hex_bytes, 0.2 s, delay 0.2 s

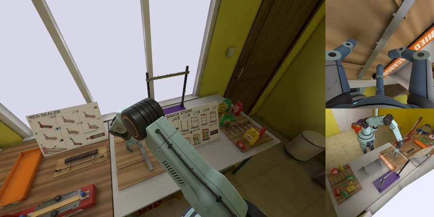R -166 738 458, 32 93 18, 81 -36 46, 65, tips 0 -67 147, 25 14 133, -22 13 133. Base. Camera 1578, 0 66 75, 100 0 0

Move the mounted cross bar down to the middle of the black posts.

7FA7FC7FF8008008009E08008008007DF7ED80081C7EC7FF800800800
